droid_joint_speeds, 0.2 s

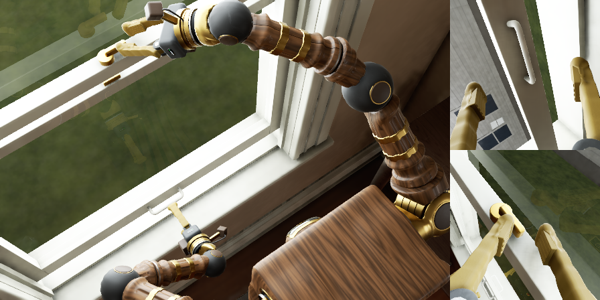R joints 138 -2 84 43 121 53 8, 568 128 1726, 63 65 -42, 71 -70 0, 28. L joints 69 33 46 111 -17 82 40, 451 179 1000, 88 0 -48, -48 0 -88, 100. Torso joints 659. Camera -24 294 2536, 35 -21 -91, -56 -83 -3

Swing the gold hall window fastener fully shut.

[0.18, 0.29, -0.04, 0.48, -0.04, -0.03, 0.27, 0.72, -0.01, -0.01, 0.00, 0.02, 0.00, 0.03, -0.01, 0.00, 0.000]
